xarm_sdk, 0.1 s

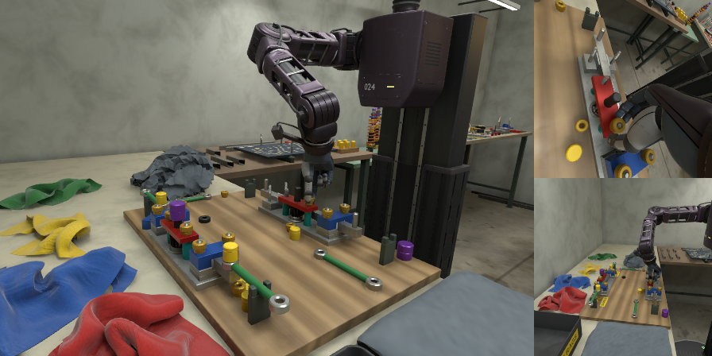R 385 38 98, 16 13 -98, -75 -63 -20, 25, tips 13 21 105, 20 58 106, 6 58 105, -8 34 55, -18 33 50. Base. Camera 879 545 319, -58 -78 -25, -81 59 3
arm.set_servo_cartesian([385.4, 37.6, 98.3, -168.3, -0.1, -49.8])
arm.set_gripper_position(259)
arm.move_thumb(12.9, 20.7, 104.6)
arm.move_index(19.5, 57.9, 105.6)
arm.move_middle(5.6, 57.7, 105.4)
arm.move_ring(-8.0, 33.8, 55.2)
arm.move_little(-17.9, 32.9, 50.2)
base.move(0.0, 0.0, 0.0)

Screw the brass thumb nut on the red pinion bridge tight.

arm.set_servo_cartesian([385.3, 37.0, 97.9, -168.4, 0.0, -52.1])
arm.set_gripper_position(147)
arm.move_thumb(12.9, 25.6, 104.6)
arm.move_index(19.5, 52.1, 105.6)
arm.move_middle(5.6, 52.9, 105.4)
arm.move_little(-17.7, 32.9, 50.3)
